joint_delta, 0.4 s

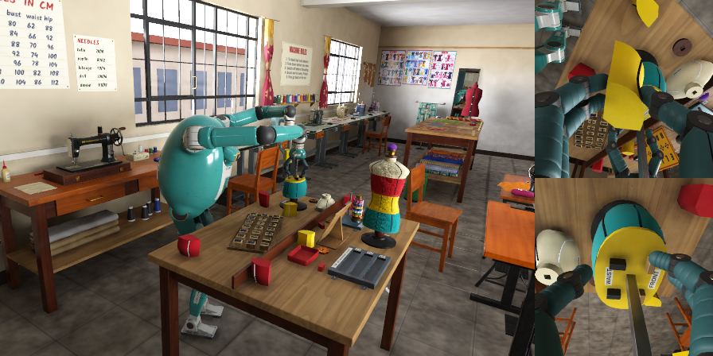R joints 105 31 -79 75 103 -80 -101, 504 35 987, -2 14 -99, -97 24 6, 66, tips 0 -40 145, 12 32 146, -12 54 147. L joints 93 77 -65 106 111 -86 -121, 446 220 1065, 1 -22 -98, 99 13 -1, 28, tips 0 23 145, 12 -21 146, -12 -24 147. Torso joints 473. Base. Camera 534 -1878 1492, -9 96 -27, 99 11 5

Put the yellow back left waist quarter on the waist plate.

R509639503679511493649492t500504501i500503501m500486500 L544271477209463436248486t500484494i500511496m500514496 B500500500
